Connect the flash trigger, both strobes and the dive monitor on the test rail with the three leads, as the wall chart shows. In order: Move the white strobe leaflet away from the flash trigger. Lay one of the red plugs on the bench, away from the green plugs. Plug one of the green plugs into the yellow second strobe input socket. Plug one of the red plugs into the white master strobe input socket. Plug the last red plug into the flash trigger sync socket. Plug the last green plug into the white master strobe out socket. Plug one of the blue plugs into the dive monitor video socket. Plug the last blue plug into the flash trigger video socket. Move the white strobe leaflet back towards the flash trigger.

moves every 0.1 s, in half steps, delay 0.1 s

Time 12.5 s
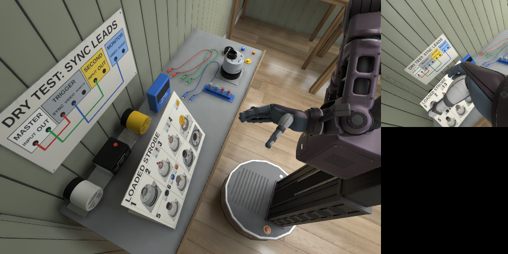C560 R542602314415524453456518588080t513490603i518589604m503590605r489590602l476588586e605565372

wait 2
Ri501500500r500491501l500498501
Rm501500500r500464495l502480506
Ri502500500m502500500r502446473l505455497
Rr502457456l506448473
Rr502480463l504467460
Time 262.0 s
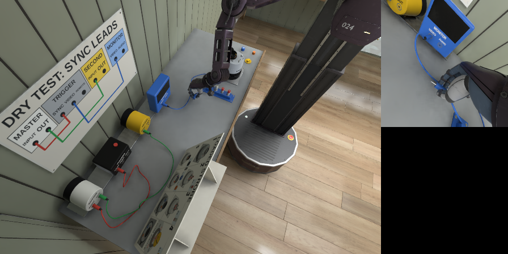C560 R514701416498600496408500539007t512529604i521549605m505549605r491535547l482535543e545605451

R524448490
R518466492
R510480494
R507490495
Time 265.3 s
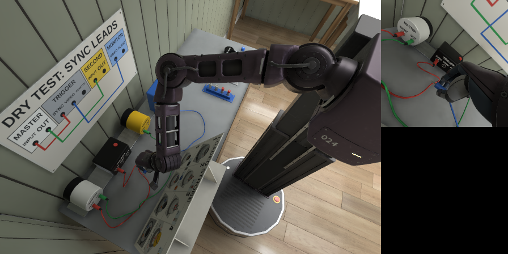C560 R464689315498600497412500547007t513529604i519549605m505549604r491536547l482535543e493599354

B511501499
hold
hold
hold
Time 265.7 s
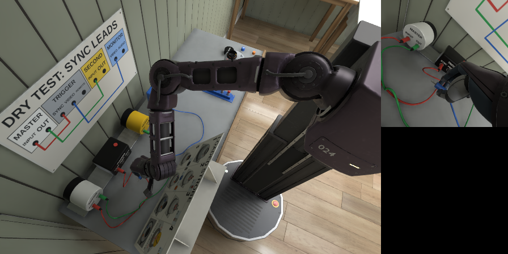C560 R462689310498600497412500548007t513529604i519549605m505549604r491536547l482535543e491599350

hold
R503500499496508498500
R504500500492516498500
R507500504487522495500t501519493m500492497
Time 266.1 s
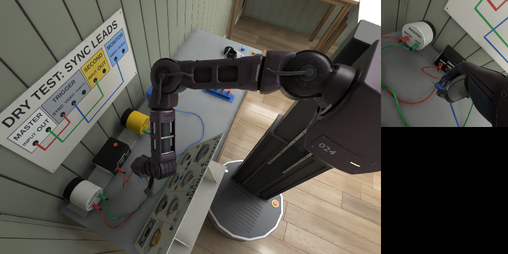C560 R462689311499600495414502551007t513529604i519549605m505549604r491536547l482535543e491599350

R509500505482528495500
R511500506482532495500
R511500504483532493500
R510500503482532492500
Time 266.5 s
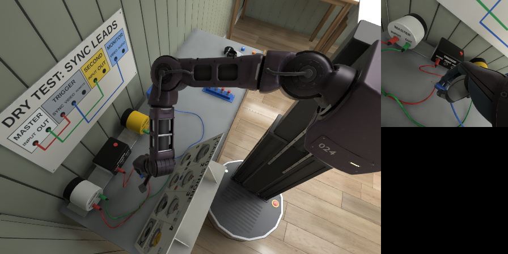C560 R464689312500599484425510565007t512529604i519549605m505549605r491536547l482535543e491598352

R509500505481532494500
R511500506482532495500
R511500504482532495500
R511500504483532493500
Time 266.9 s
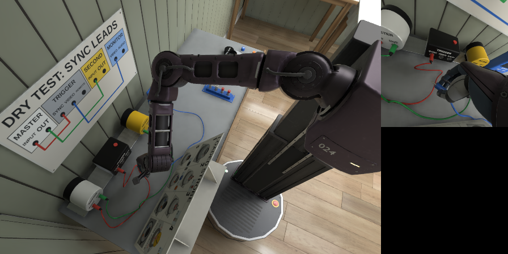C560 R465690312500596471443524579007t512529604i519549605m505549605r491536547l482535543e492597354

R511500506482532492500
R511502506481532494500
R511502504482530495500
R511500504482530495500
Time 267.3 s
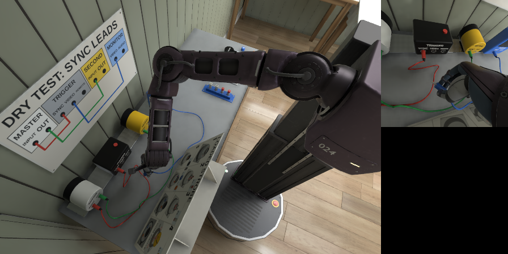C560 R467690313496591458465538586007t512529604i519548605m505549605r491536547l482535543e492596357

R511500504482532495500
R511500504483532493500
R511500504482532492500
R510500503481532494500
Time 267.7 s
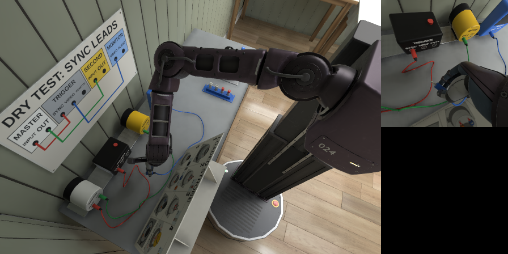C560 R469690314489585449487550586007t512529604i519548605m505549605r491536547l482535543e493594360

R511502504482530495500
R512502502482530495500
R512502502483532493500i499490496m500491495
R512502502482532492500
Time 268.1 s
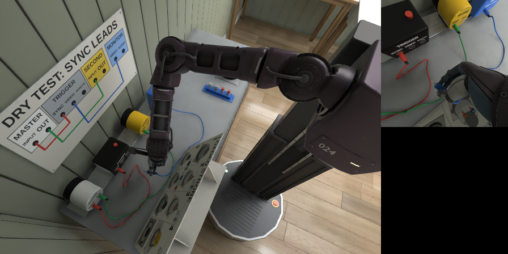C560 R471690314479578441509562578007t512529604i519548605m505549605r491536547l482535543e494593363

R510506503482528495500
R501516503486522497500
R495528502492516498500
R491536500496508498500
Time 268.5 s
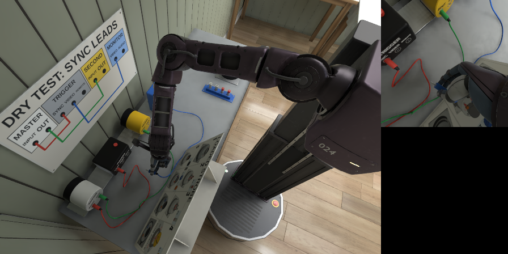C560 R471693315469571437528570565007t512528604i520548605m506549605r491536547l482535543e495594364

R488536500
R490526501
R496514500t504519492i498491496
R498506499
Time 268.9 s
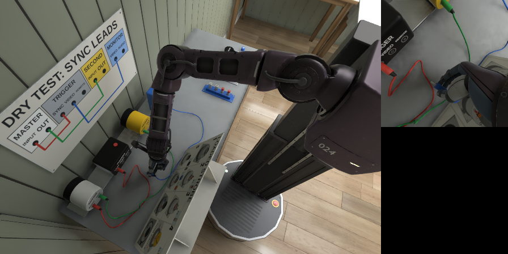C560 R469699315468571437530571564007t512528604i520548605m506549605r491536547l482535543e495598361

hold
hold
R503498499
hold
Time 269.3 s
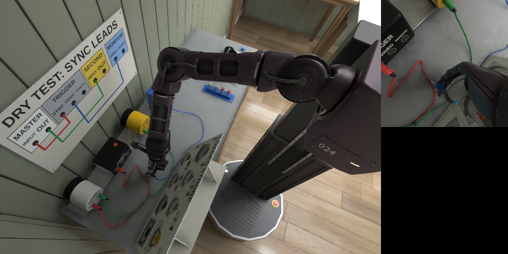C560 R469700315468571437530571564007t513529604i520548605m506549605r491536547l482535543e495599361

hold
hold
hold
R501500498
hold
R502498496
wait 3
